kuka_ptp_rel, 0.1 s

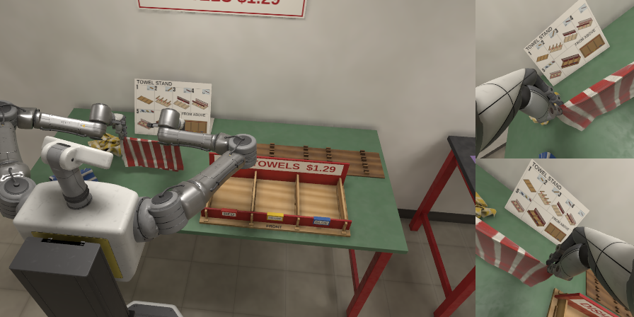R joints 74 49 -74 113 46 -79 84, 682 -106 234, 0 -1 -100, 100 0 0, 0, tips 17 41 134, 26 52 135, 6 52 134, -11 47 60. L joints 87 57 -94 116 49 -65 92, 682 146 234, 0 0 -100, -100 -1 0, 0, tips 17 -40 134, 26 -53 135, 6 -51 135, -11 -47 60. Torso joints 765. Base. Camera -565 -500 1363, 71 6 -70, 10 -99 1

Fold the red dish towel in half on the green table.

R: PTP_REL {A1 -0.23, A2 0.41, A3 0.17, A4 1.62, A5 0.30, A6 -0.88, A7 0.77}
L: PTP_REL {A1 -0.21, A2 0.73, A3 0.22, A4 1.82, A5 -0.09, A6 -0.63, A7 0.84}
